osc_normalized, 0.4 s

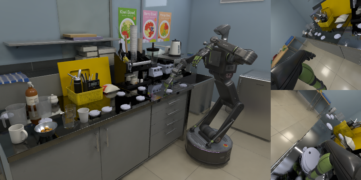R 478 -214 15, 5 -8 -100, 87 50 0, 71, tips 15 -12 123, 15 104 124, 6 44 74, -10 40 66, -22 39 60. L 427 227 390, 0 0 -100, -100 0 0, 96, tips 15 12 123, 21 -106 124, 4 -106 125, -13 -107 122, -28 -104 102. Base. Camera 1382 1591 707, -26 -91 -33, -96 27 2

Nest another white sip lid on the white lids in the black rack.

[-0.001, 0.001, -0.023, 0.007, -0.007, 0.000, -0.46, 0.000, 0.000, 0.000, 0.000, 0.000, 0.000, 0.000, 0.000, 0.000, 0.000, 0.000, 0.000, 0.000, 0.000, 0.000, 0.000, 0.000, 0.000, 0.000, 0.000, 0.000, -1.00, 0.000, 0.000, 0.000, 0.000, 0.000, 0.000, 0.000, 0.000, 0.000, 0.000, 0.000, 0.000, 0.000, 0.000, 0.000, 0.000, 0.000, 0.000]
